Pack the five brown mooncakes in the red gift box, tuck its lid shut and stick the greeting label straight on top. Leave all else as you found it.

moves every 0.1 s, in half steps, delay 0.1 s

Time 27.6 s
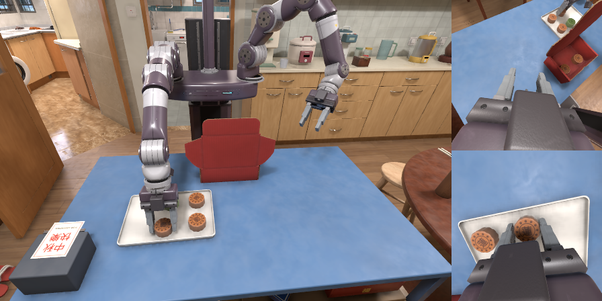C534 R457640353503596472400500490052e447555432 L573594424452567443423499564046e572497484

hold
R499492502498500499497
R498472503
R498446509500500500500
R494432533504500501500
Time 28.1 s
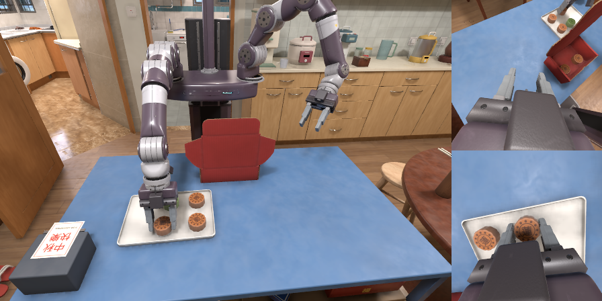C534 R456634354503596472400500490052e447548432 L573594424452567443423499564046e572497484

R490430561507500501500
R485448590509500502500
R483474606512500501500
R482488613513500500500
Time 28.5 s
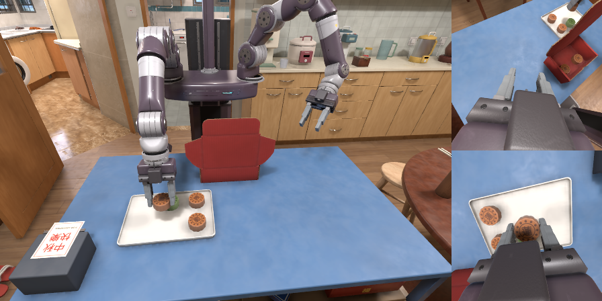C534 R454624370502597477400500490052e446525437 L573594425452567443423499564046e572497484

R481490615513500500500
R481490615513502503500
R481490615513500503500
R485490613514500501500
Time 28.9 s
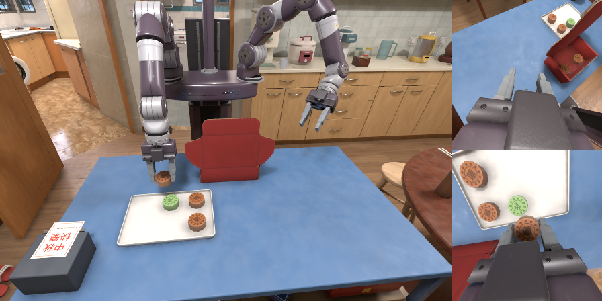C534 R451623393501599484400500490052e445511445 L573594424452567443423499564046e572497484

R491490612513500500500
R509490609510500500500
R532490602507500501500
R562492579
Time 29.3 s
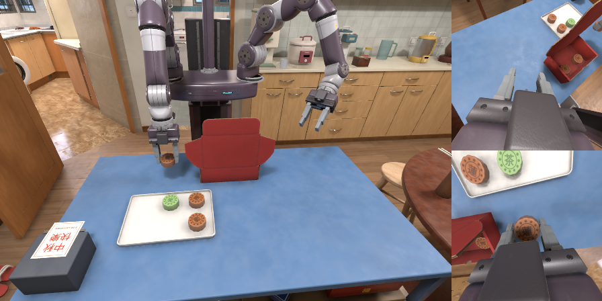C534 R453621415501600490400500490052e446503454 L573594425452567443423500564046e572497484

R585492554499500502500
R601494526493500499500
R607496510491500498500
R608498501491500498500
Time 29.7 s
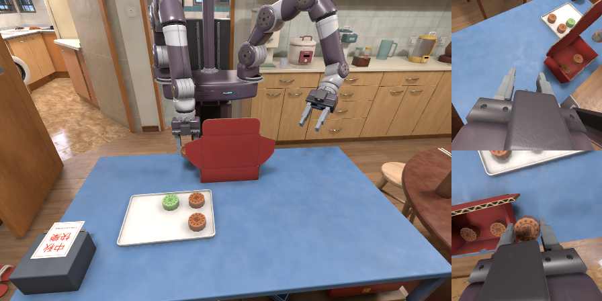C534 R473620422501599486400499491052e459501459 L573594424452567443423499564046e572497483

R608498498490500497500
R609496497490500497500
R608496498490500497500
R611496498488500499500
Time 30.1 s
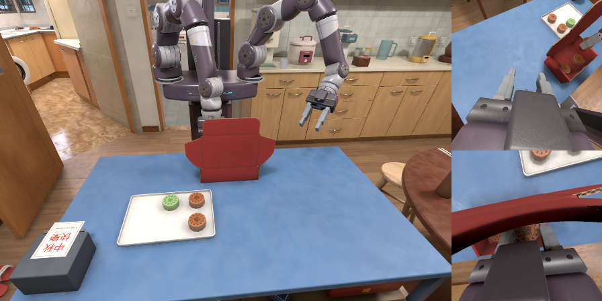C534 R495619421501598479400499491052e472505464 L573594424452567443423500564046e572497484

R606498497488498499500
R591496498490498497500
R570496499492500497500
R540498501
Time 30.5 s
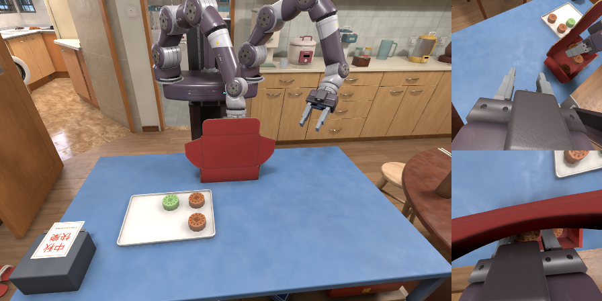C534 R515619421502596473400499490052e482510467 L573594424452567443423499564046e572497484

hold
hold
hold
hold
